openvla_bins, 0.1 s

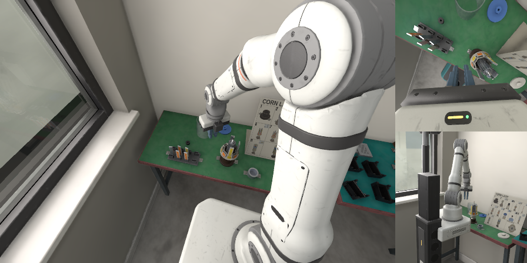R 65 13 707, 1 60 80, 93 -30 22, 13. Base. Camera 1547, 0 -60 -80

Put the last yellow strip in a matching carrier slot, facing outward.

111 131 135 128 113 109 30 128 128 128
